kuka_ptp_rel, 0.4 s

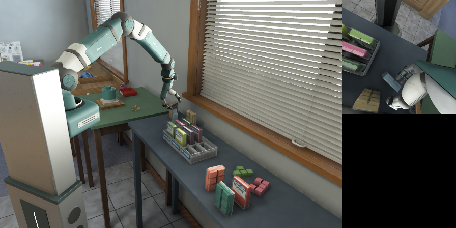R joints 17 52 79 45 -139, 632 -211 139, 36 -52 -77, -39 67 -63, 50, tips 16 14 125, 21 79 125, 4 80 125. Torso joints 777. Base. Camera -582 -727 643, 84 37 -39, 41 -91 2

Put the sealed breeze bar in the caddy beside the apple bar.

PTP_REL {A1 0.06, A2 2.33, A3 -0.66, A4 -1.66, A5 -0.06}
GRIP(49.5)
